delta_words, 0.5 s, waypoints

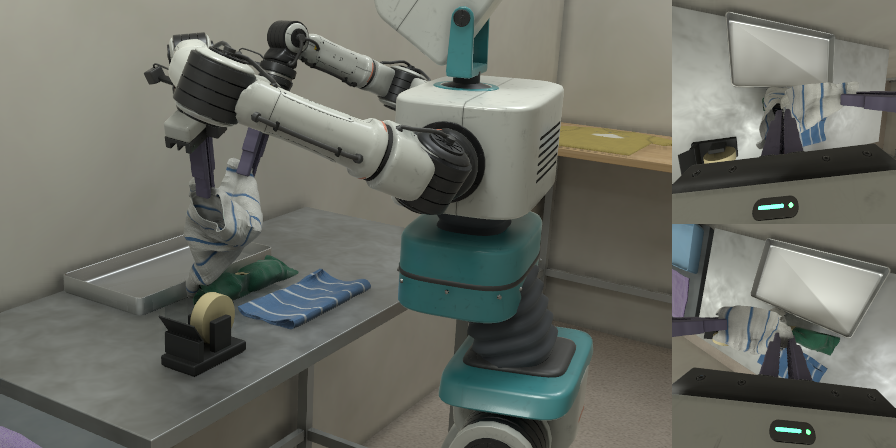R -151 401 1714, -26 92 -30, 31 37 87, 12. L -209 402 1572, 3 92 39, 40 -37 84, 3. Base. Camera 1446, 1 28 96, 100 -3 0

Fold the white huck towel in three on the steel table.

R near 1 tipaway 0 close 4 L near 1 tipaway 0 open 1 B510499405
